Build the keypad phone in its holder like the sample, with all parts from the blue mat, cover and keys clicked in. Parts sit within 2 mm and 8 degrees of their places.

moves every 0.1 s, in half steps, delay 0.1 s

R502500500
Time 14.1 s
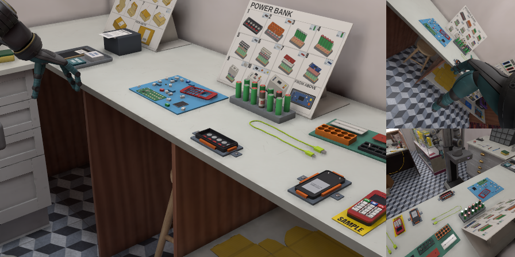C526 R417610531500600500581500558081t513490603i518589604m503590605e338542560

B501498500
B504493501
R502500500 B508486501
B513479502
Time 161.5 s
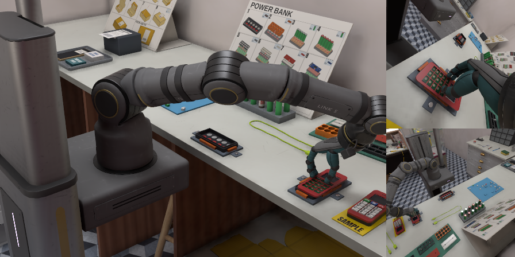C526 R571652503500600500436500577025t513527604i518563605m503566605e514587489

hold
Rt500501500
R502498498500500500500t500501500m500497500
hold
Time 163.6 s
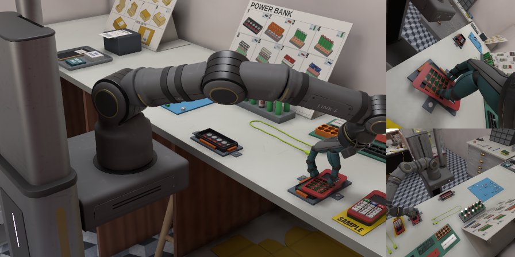C526 R571651503500600500436500577034t512516605i518563606m504563606e514587489

R501492496500494500500t500492500i500508500m500508499
R499494494500490500500t500487500i500513500m500515499
R499498492500488500500i500511500m500512500
R500500490500486500500
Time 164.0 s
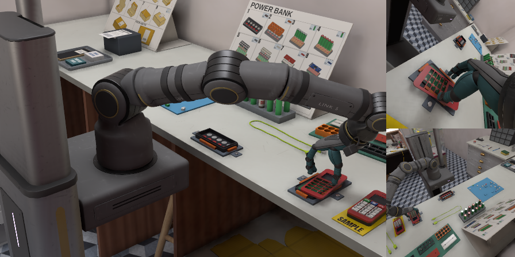C526 R571650502500600500434500575055t512506605i518573606m504574605e515587489

R502500490500486500500
R502500490500488500500
hold
hold
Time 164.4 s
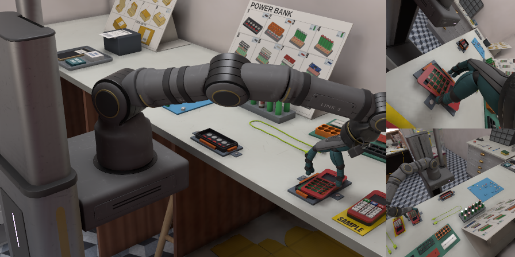C526 R571650501500600500429500570063t512502605i518577606m504577605e516588490

R500498500500498500500
R500498500
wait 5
R500502500500496500500
R500506500500494500500
R500510500
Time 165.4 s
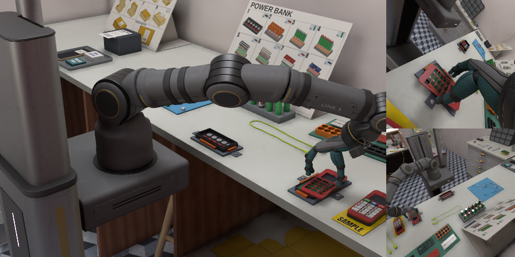C526 R571650500500600500428500569063t512502605i518577606m504577605e516589491

R500512502498496500500
R500512502
R500512502
hold
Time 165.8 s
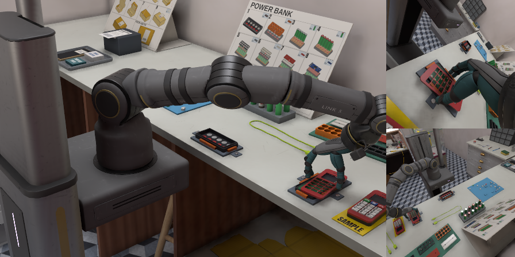C526 R571651501500600500426500567063t512502605i518577606m504577605e516590491

R500506500
hold
Rt501501500i500499500m500497500
Rt501504500i500496500m500495500
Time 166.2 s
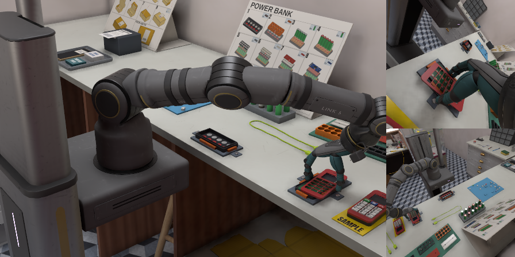C526 R571652500500600499426500567063t512502605i518577606m504577605e516590491

Rm500495500
Rt500504500i500496500m500495500
Rt500504500i500496500m500499500
Rt500504500i500496500m500501500
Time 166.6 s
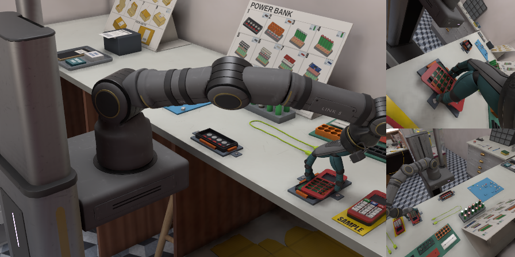C526 R571653500500600500426500567055t513505605i518573606m504573605e516590491

Ri500501500m500501500
Rt499500500i499500500m500499500
Rt500504500i500497500m500497500
Rt500505500i500494500
Rt500506500i500495500
Rt500506500m500497500
Ri500495500
Rm500497500
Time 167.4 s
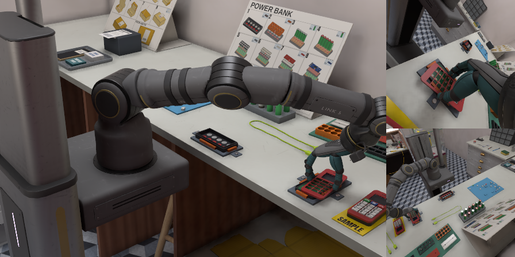C526 R571652500500600500426500567049t513509605i518571606m504572605e516590491

hold
hold
hold
hold
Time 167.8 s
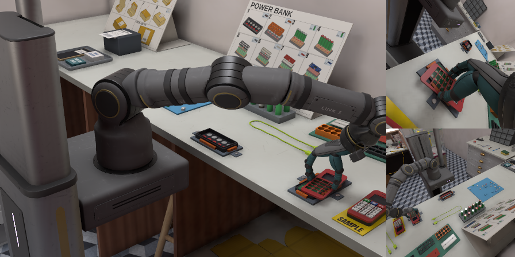C526 R571652501500600500426500567047t513511605i518570606m504571606e516590491

R500500500502500500500t500500499i500498500m500499500
R502502500503500505500t500495500i500503500m500503500
R502504498507500507500t500491500i500506500m500505500
Rt500490500i500506500m500505500
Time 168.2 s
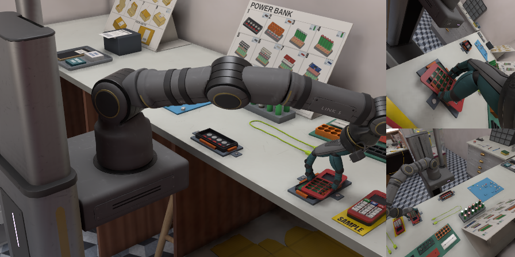C526 R571652501500600500426500567048t513511604i518571606m504572606e516590491

Rt500492500
Rt500496500
Rt500499500
Rt500501500
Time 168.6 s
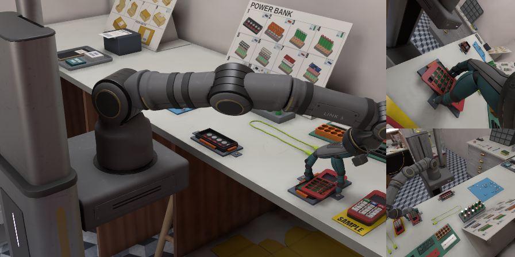C526 R571653500497600503426496567063t512501605i518577606m504576606e518594492

Rt500504500i500497500m500495500
Rt500504500
Rt500504500i500497500m500495500
Rt500504500i500497500m500498500
Rt500504500i500497500m500500499
Rt500504500i500497500
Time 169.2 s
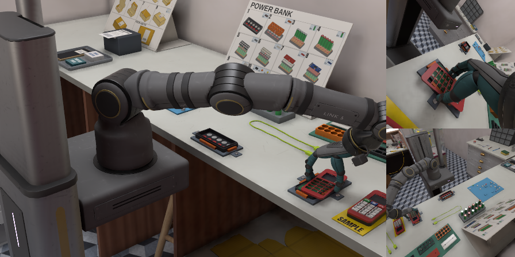C526 R571653500497600503426496567054t513506605i518572606m504573605e518594492

Rt500499500i500501500
Rt500503500i500499500m500498500
Rt500508500i499496500m500496500
Rt501511500i499493500
Rm500496500
Rt500506500i500496500
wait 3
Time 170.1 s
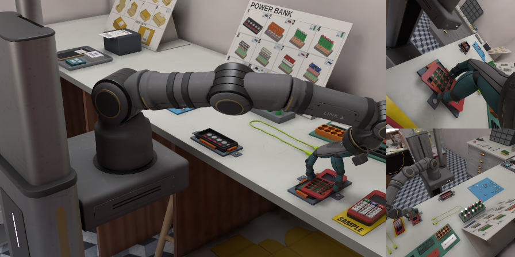C526 R571652500497600503426496567050t512509605i517571606m504571605e518594492

hold
hold
R502500502
hold
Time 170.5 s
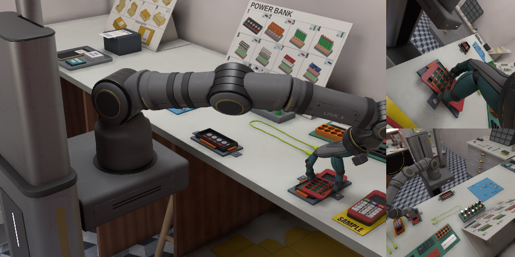C526 R571652500497600503426496567050t512508605i518571606m504571605e518594492

hold
R500500500
R500500500
hold
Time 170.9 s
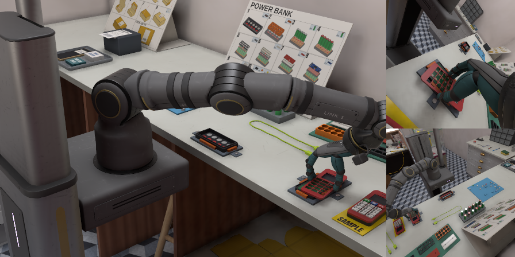C526 R571652500497600503426496567049t513509605i518570606m504570605e518594492

Rt501506500i500496500m500497500
R500500502
hold
Rt500507499m500497500
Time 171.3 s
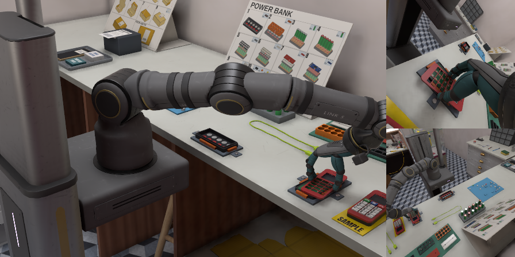C526 R571652500497600503426496567047t513510605i518569606m504569605e518594492

hold
Rt500508499i500497499
Rt501507499i500496499m500497499
Rt501507499m500496499
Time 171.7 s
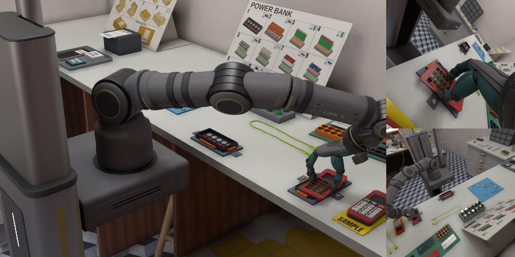C526 R571652500497600503426496567042t513513604i518566605m504569605e518593492

hold
hold
R500500500
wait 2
R500498500
hold
R502496500
hold
R502494500
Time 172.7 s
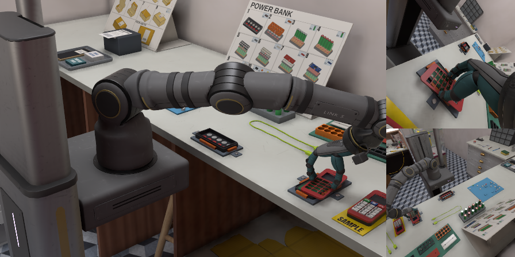C526 R571652500497600503426496567042t513514604i518566605m504569605e518593492

R500494500
R500492500
R500490500
R500488502
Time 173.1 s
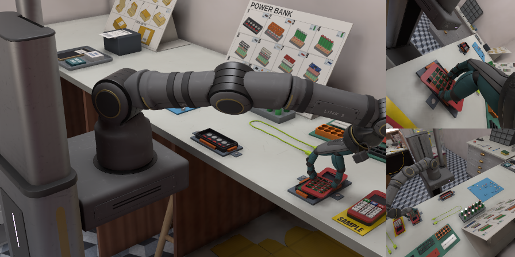C526 R571651500497600503426496567042t513514604i518567605m504569605e518593492

R500488502
R500490502
hold
hold
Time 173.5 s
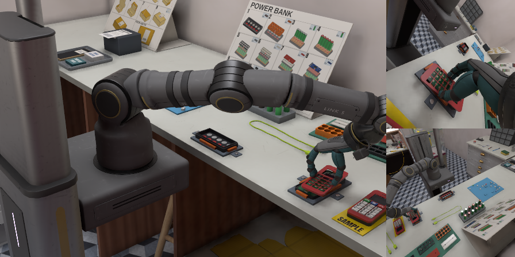C526 R571649500497600503426496567042t513514604i518566605m504569605e517592492

hold
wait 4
R495498507500502500500
R487498516500504500500
R472498534498510500500
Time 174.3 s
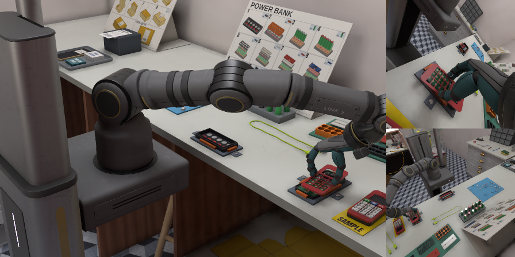C526 R571649501497600503426496567042t513514604i518566605m504569605e517592492

R457498552498516498500
R437498573498522498500
R424500589498528498500
R417502595498530500500
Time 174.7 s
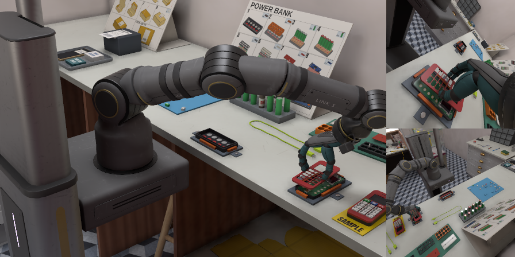C526 R566649507498600502431497572042t513514604i518566605m504569605e512582489

R417506595498530500500
R427510581498526500500
R442516565498522500500i500498500
R462516542
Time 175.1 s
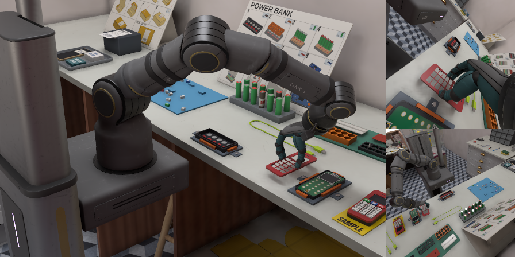C526 R554650521499600501443499582040t513514604i518564605m503569605e503568488

R480516525500508500500
R492514513
R497514506
R500512502
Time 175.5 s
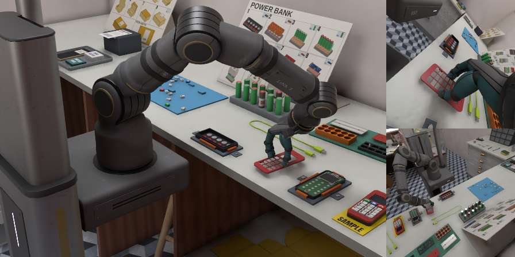C526 R549652527499600500448500585039t513514604i518563605m503569605e501565489

R500510500
R500508500
R500508500
hold
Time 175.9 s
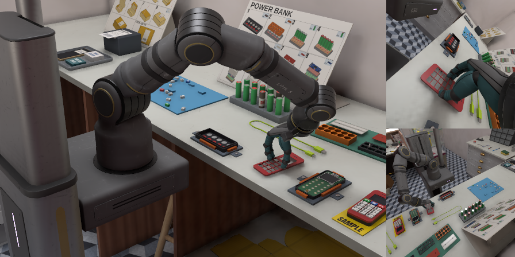C526 R549654527499600500448499585039t513514604i518563605m503569605e502566488

R502504500
hold
R502502502
R500502502
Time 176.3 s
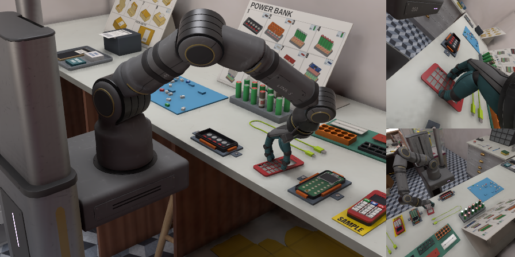C526 R549655527499600500448499585039t514514604i518563605m503569605e502567488

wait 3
Rt500505499i500501500m500496499
Rt499500500i500504500m500498499
Rt499495501i500507501m500501500
Rt499493500i500508500m500502500
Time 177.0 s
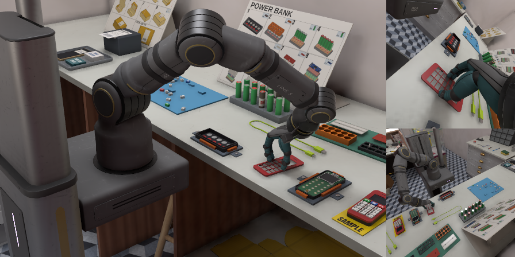C526 R549655527499600500448499585040t513514604i518564605m503569605e502567488

Ri500508500
Ri500507500
hold
Ri500500501
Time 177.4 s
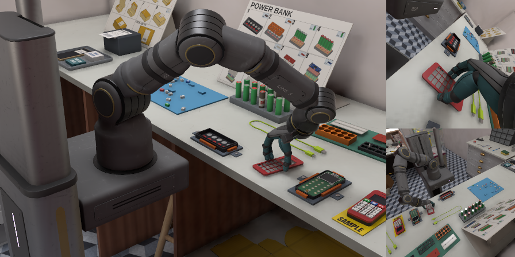C526 R549655527499600500448499585052t512508604i518573605m503571605e502567488

Ri500498500
R500498500
R500494500
R500490500
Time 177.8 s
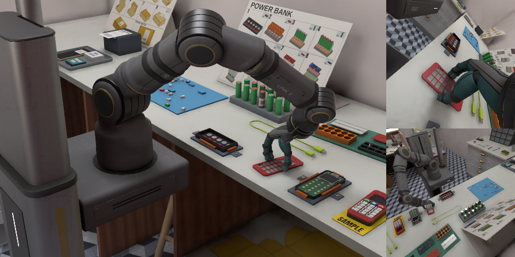C526 R549655527499600500448499585051t512507604i518571605m503571605e502567488

R502484500
R502482500
R502480500
R500480500
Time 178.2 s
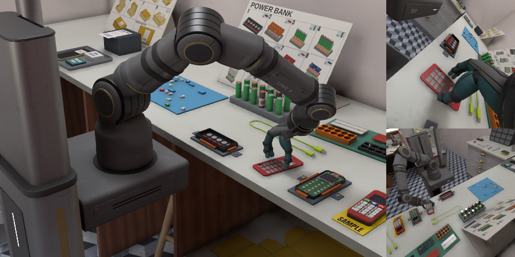C526 R549653527499600500448499585051t512507604i518571605m503571605e501566489

R500484500
hold
hold
hold
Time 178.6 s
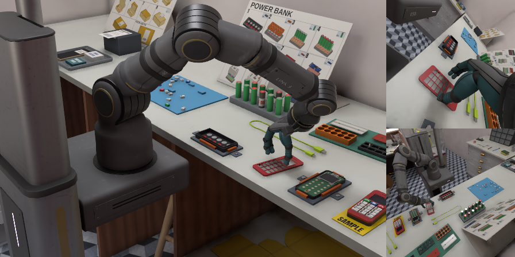C526 R549651527499600500448500585051t512507604i518571605m503571605e500564489

hold
Ri500501500m500499500
Rt500496501i499505501m500491498
Rt500489501i497512501m501473483
Rt500485500i496515499m501468467
Rt500487498i496511497m501478463
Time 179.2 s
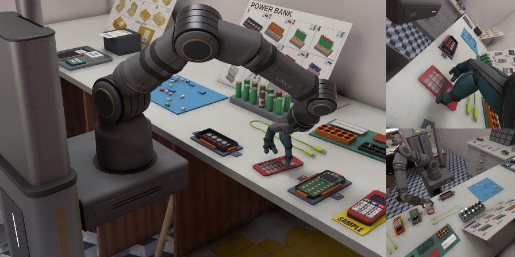C526 R549651527499600500448499585054t512500605i516581606m504551595e500564489

hold
hold
Ri500503499m500499496
hold
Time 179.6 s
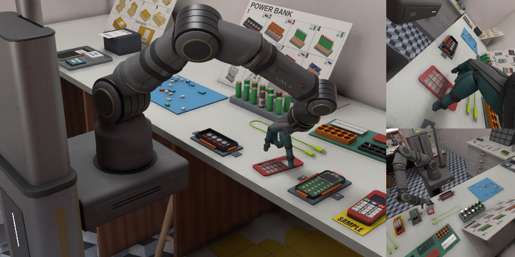C526 R549651527499600500448499585059t512490603i513586605m505537564e500564489

Rm500500499
R502498498500504500500t501508500i500493500
R506496491498512502500t501513496i500488494
R512492476497528504500t500516490i500489493
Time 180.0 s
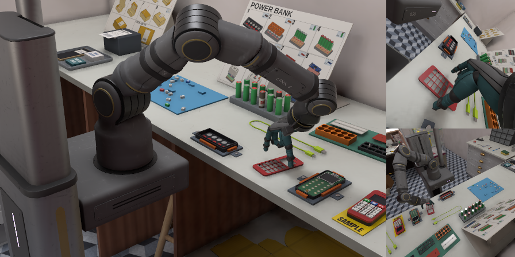C526 R549650527499600500449499586053t513494604i513583605m505537563e500564489

R521490457497550508500t500513488i500490487
R533490437496572510500t500511491i500490491
R540492418498594514500t501510495i501490494
R547494404497608516500t501509498i501490499
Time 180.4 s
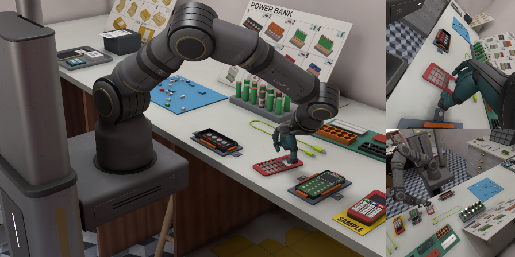C526 R552649520495600499473500596028t513512592i513567592m505537563e498563487

R550496397501618516500t501511499i501489500
R550498395503618517500t500502500i500499500
R548502397506616515500t500501499i500499499m500500498
R542506408506602513500t500497500i501496500m501500500
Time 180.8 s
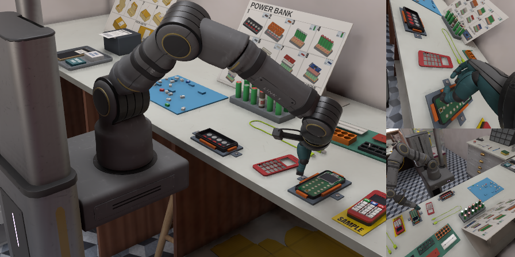C526 R559649505487599505533500594015t514520591i514559592m505537562e494562484

R535510423506586511500t500501500i500495500
R525514445505562507500t500503500i500496500m500500501
R516514466503538505500t500504500i500498500
R509512483t500504500
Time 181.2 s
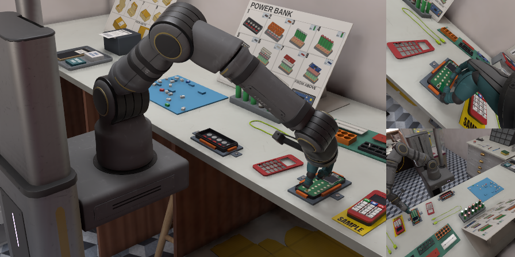C526 R565650493486598515571500570012t514521590i515555591m505537562e491562481

R503506492500508500500t500499500
R502502498t501502499i501496499m500500499
Rt500501500i500499500m500499500
Rt500503499i500497499m500500499
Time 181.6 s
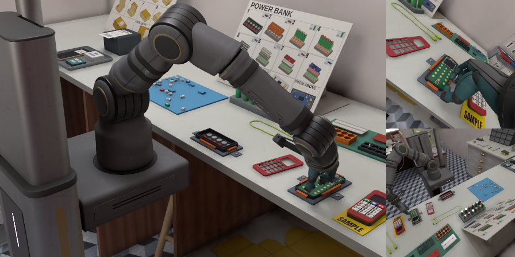C526 R565651492486598516575500566009t514523590i515552591m505537562e491562481

Rt500501500i499502500m500500501
hold
hold
hold
hold
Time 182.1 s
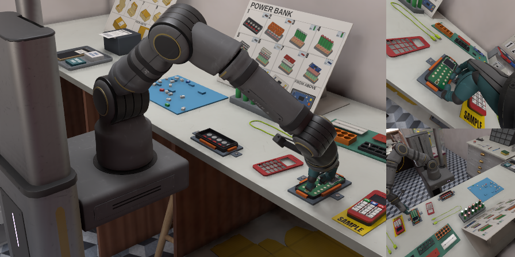C526 R565651492486598516575500566008t514525590i515554591m505536563e491562481

hold
R495504505507500507500
R490508509516500515500
R486512512523500520500
R485512514527500523500
R485512514528500525500e516538476
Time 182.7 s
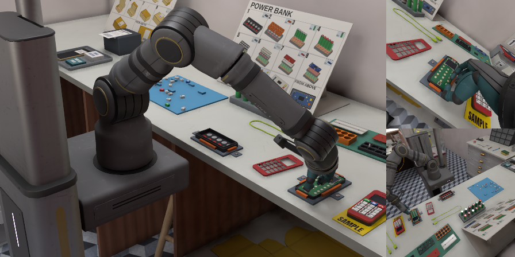C526 R564652493481596521575500566008t514525590i515554591m505536563e493564480

R485512514527500523500
R490514509519500517500
R493514507
R497514504
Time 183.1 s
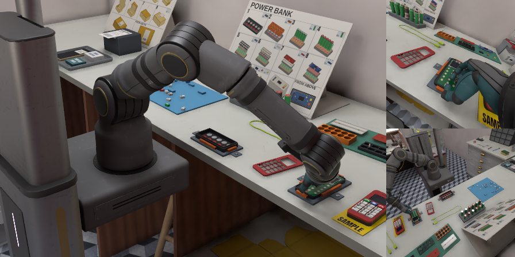C526 R561654495470589535575500566008t514525590i515554591m505536563e495570476

R500512502
R500510500
hold
hold
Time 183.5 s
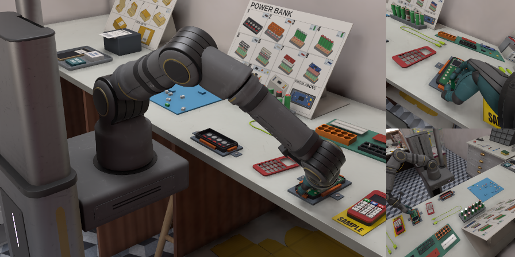C526 R561656495468588536575500566008t514525590i515554591m505536563e496572476

hold
Rt500504500i500495500
R502500502
hold
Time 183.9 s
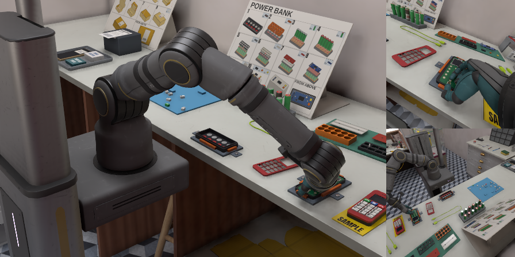C526 R561656495468588536575500566005t515527590i515552591m505536563e496572475

Ri500495500
Rt500501500
Rt500502500i501495500
Rt500503501i501495500
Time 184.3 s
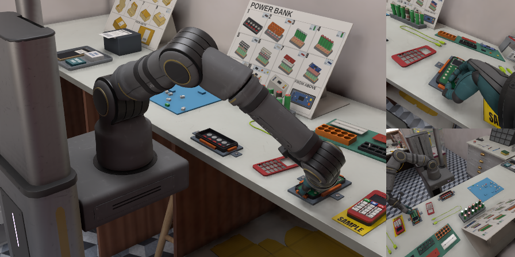C526 R561656495468588536575500566000t515529590i515547592m505536563e496572475

Rt500499500i500499499
Rt500502498i500497497m500500498
Rt501504497i501496496m500500497
Ri501496498
Rt501505498m500500497
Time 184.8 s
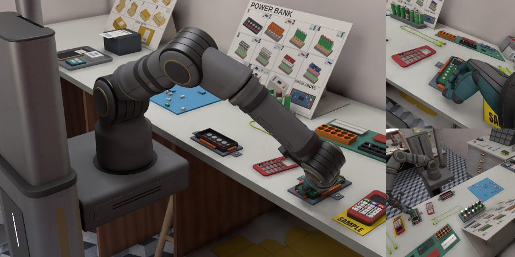C526 R561656495468588536575500566000t515529590i516546591m505537561e496572475

Rt500505498m500500497
hold
Rm500500497
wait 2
Rm500500498
R500500502
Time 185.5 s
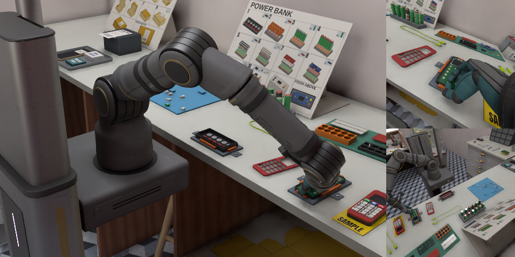C526 R561656495468588536575500566000t515529590i516546592m505537556e496572475

hold
R497500504m500501498
hold
R497500504
hold
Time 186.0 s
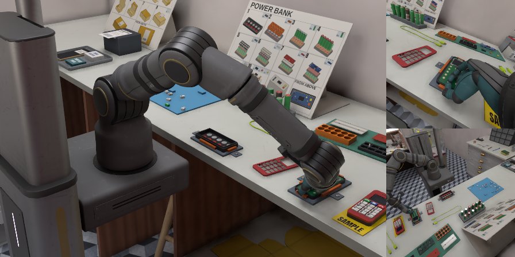C526 R561656496468588536575500566000t515529590i516546592m505538553e496572476

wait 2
Rt500504498i500497498
Rt500501499i500499499
Rt500499500i500501500
Rt500498500i500501500
Rt500497500i500502500
Rt500497500i500503500
Rt500495500i500507500m500500502
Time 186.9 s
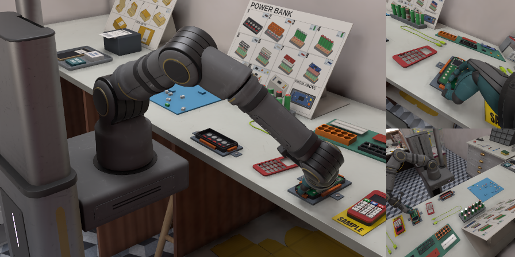C526 R561656496468588536575500566003t515527590i516547591m505538552e496571476

Ri499506500m500499505
Rm500498506
Rt500501500m500499506
Rm500500505
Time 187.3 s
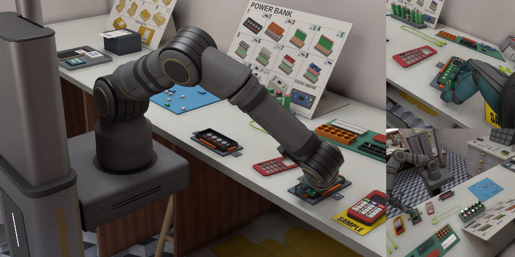C526 R561656496468588536575500566009t515523590i515554591m505536558e496571476

R500494502
R502490500
R505486497493502493500
R509484493484502485500
